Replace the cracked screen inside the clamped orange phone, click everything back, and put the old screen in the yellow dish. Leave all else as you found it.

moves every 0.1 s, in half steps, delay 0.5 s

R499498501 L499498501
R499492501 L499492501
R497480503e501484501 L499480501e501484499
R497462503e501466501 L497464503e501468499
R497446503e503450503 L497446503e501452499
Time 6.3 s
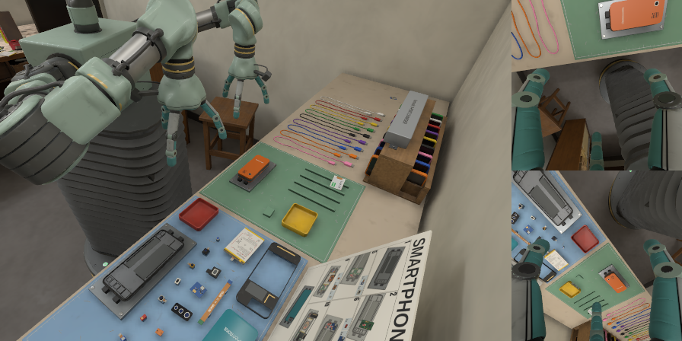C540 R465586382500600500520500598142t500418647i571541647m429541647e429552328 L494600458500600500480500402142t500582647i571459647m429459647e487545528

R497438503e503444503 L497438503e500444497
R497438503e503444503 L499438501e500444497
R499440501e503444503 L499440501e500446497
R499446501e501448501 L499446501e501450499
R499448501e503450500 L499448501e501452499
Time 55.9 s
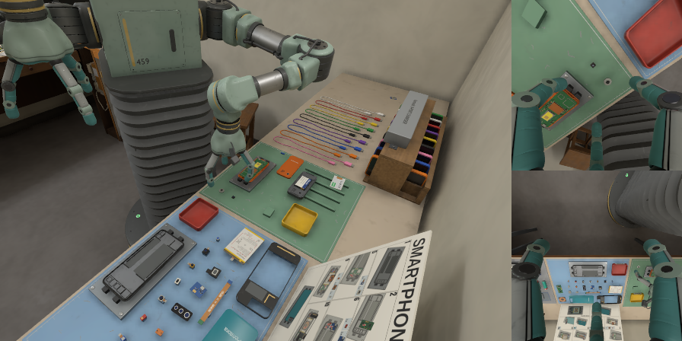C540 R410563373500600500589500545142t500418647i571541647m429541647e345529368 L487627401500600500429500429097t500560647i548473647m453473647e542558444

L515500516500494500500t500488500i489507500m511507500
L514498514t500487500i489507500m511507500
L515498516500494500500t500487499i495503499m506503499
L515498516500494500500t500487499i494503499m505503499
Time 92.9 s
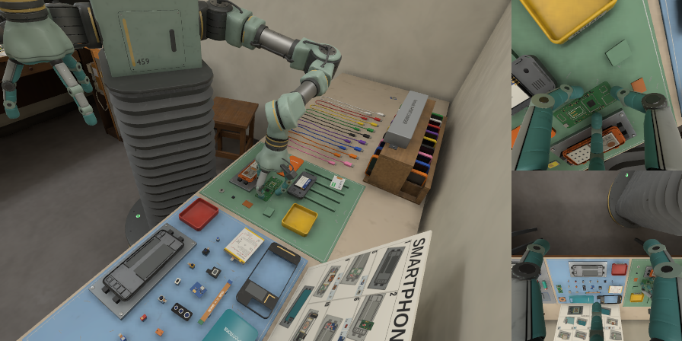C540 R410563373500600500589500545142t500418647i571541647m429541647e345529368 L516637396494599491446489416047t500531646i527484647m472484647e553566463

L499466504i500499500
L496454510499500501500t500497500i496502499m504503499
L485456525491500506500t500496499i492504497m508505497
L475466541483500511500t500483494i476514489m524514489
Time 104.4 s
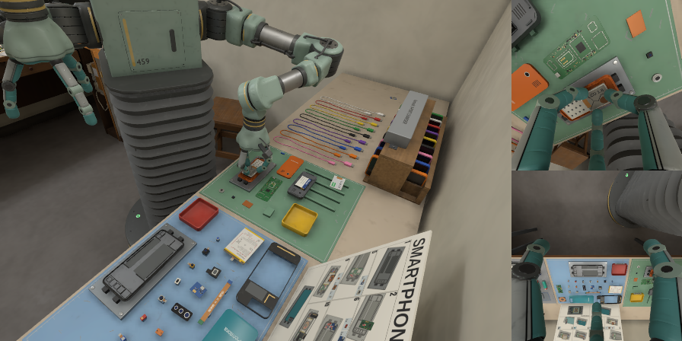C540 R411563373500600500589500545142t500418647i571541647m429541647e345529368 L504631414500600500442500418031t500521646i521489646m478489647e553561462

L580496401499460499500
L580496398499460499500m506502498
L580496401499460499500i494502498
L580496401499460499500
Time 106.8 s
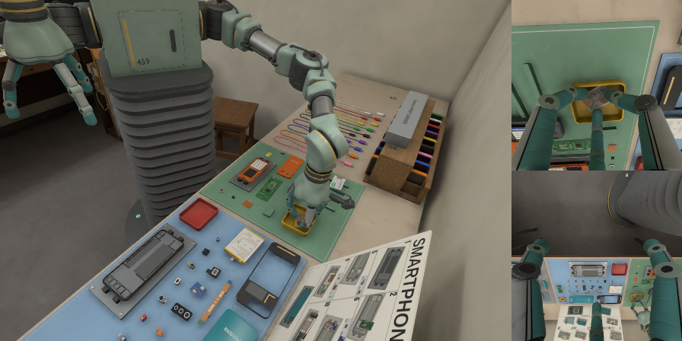C540 R411563373500600500589500545142t500418647i571541647m429541647e345529368 L539636370497600499490499400031t500521646i521489646m478489647e538564441

Li501499500
hold
hold
hold
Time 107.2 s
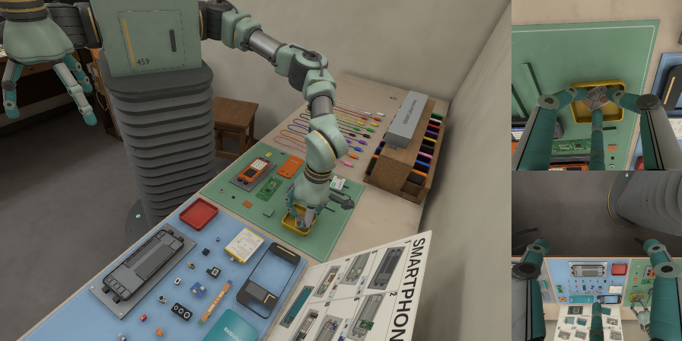C540 R410563373500600500589500545142t500418647i571541647m429541647e345529368 L539636370497600499490499400034t500525646i521488646m478488646e538564441

hold
L499496504
hold
hold
L500496503
hold
hold
L497486503
L497478503
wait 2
L501496504
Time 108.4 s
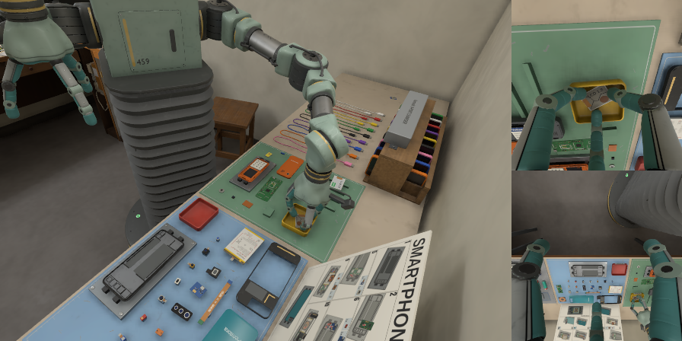C540 R410563373500600500589500545142t500418647i571541647m429541647e345529368 L539636370497600499491499400037t500526646i523487646m477487646e538564441

hold
L500496503
hold
L499490501
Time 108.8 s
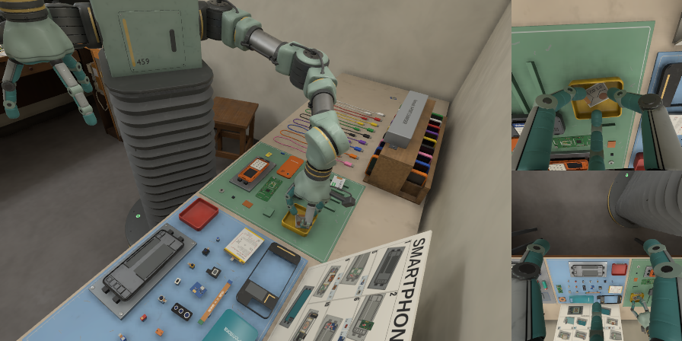C540 R410563373500600500589500545142t500418647i571541647m429541647e345529368 L539634370497600499490499400037t500526646i523487646m477487646e539563441

L500482503t500502500i502499500m499499500
L505476511500504500500
L517476523497506500500
L536482546497514500500m499500500
L555490569494520500500
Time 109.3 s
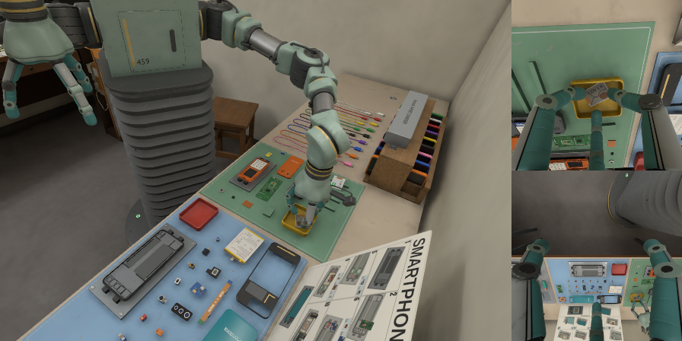C540 R411563373500600500589500545142t500418647i571541647m429541647e345529368 L539634370497600499491499400037t500526646i523487646m477487646e539562441

L569496586494526500500
L575498595493528498500
L576498596493530498500
L576498593493530498500
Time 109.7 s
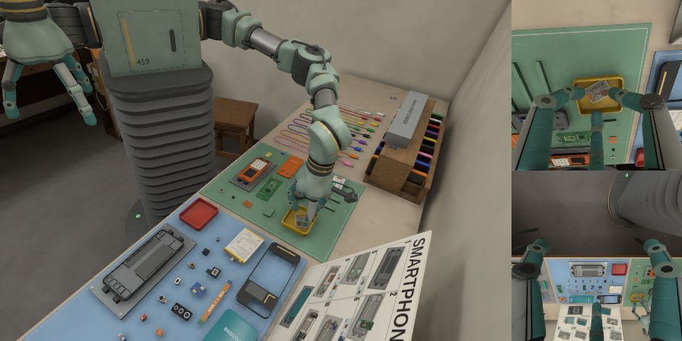C540 R410563373500600500589500545142t500418647i571541647m429541647e345529368 L540631371497600499489499401040t500528646i524486646m476486646e540561442

L575498592493528498500
L569498586493526498500
L558500572496522499500
L541504552497516500500
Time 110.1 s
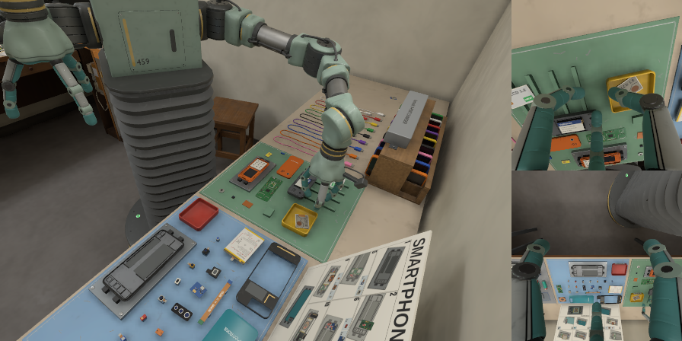C540 R411563373500600500589500545142t500418647i571541647m429541647e345529368 L551630384497600496475495403040t500528646i524486646m476486646e551559457

L522504529499510499500
hold
hold
L497496503500500500500
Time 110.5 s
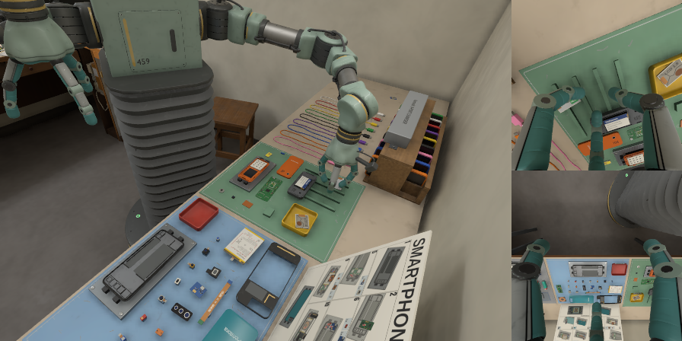C540 R411563373500600500589500545142t500418647i571541647m429541647e345529368 L565630400497600492458491409040t500528646i524486646m476486646e558558474

hold
L497498503
L500510503
L501522504500498500500
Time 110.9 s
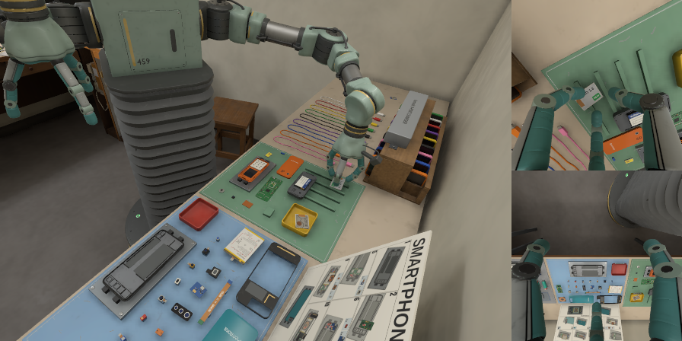C540 R411563373500600500589500545142t500418647i571541647m429541647e345529368 L571631407497600490451490413040t500528646i524486646m476486646e560558481

L500526506
L500522506
hold
hold
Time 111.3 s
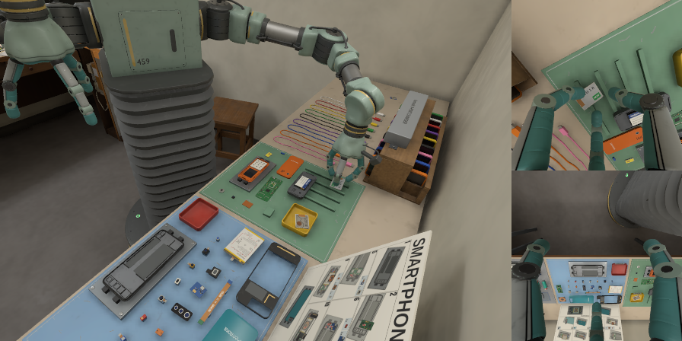C540 R411563373500600500589500545142t500418647i571541647m429541647e345529368 L570631407497600491451490413040t500528646i524486646m476486646e560558481

hold
Lt500497500i497502500m503502500
L499498501t500496500i496502500m504502500
Li496502500m504502500
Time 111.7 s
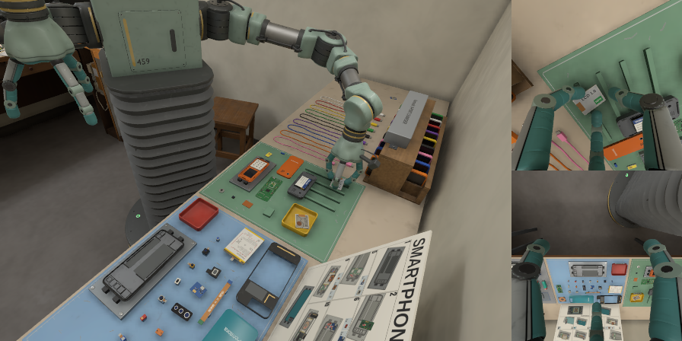C540 R411563373500600500589500545142t500418647i571541647m429541647e345529368 L571635408497600491452490413040t500528646i524486646m476486646e560560481

Lt500496500i496502500m504502500
Lt500496501i496502500m504502500
Lt500496501i499501500m501500500
Lt500499499i495502498m505502498
Lt500499498i494503497m507503497
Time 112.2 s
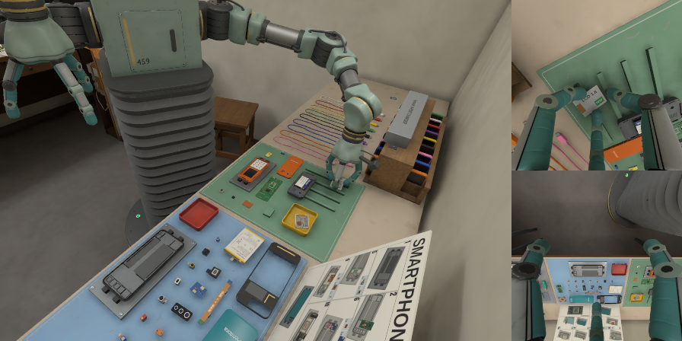C540 R411563373500600500589500545142t500418647i571541647m429541647e345529368 L571636408497600491452490413034t500525646i522487646m478488647e560561481

hold
hold
hold
hold
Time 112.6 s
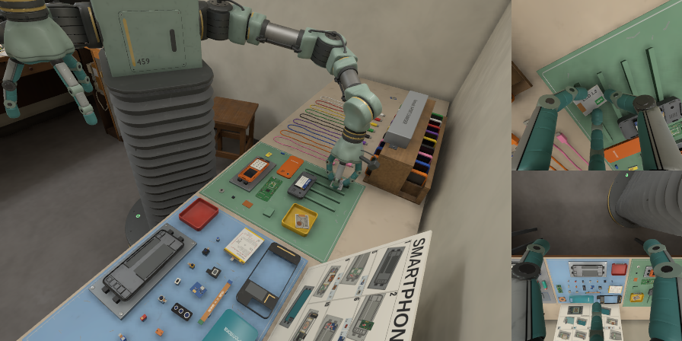C540 R411563373500600500589500545142t500418647i571541647m429541647e345529368 L571636408497600491452490413030t500521647i521488647m479488647e560561481

hold
hold
L499492501
L499484501
L499474501
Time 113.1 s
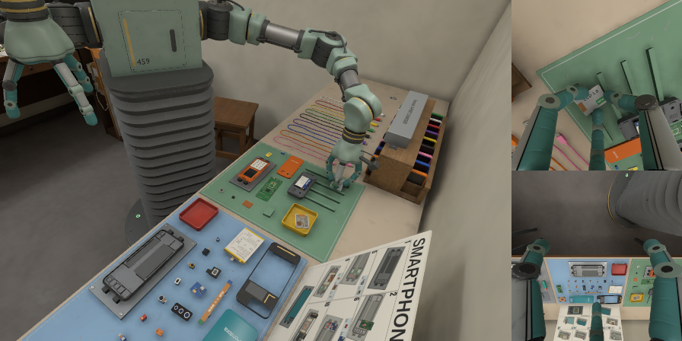C540 R411563373500600500589500545142t500418647i571541647m429541647e345529368 L571636408497600491452490413029t500520645i521490646m479490647e560561481

L497468503
L497474503
hold
hold
hold
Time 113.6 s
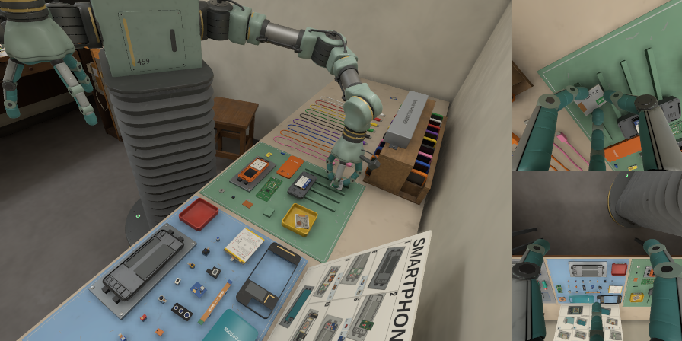C540 R411563373500600500589500545142t500418647i571541647m429541647e345529368 L571635408497600491452490413029t500520645i521490646m479490647e560561481

hold
hold
L497496500
hold
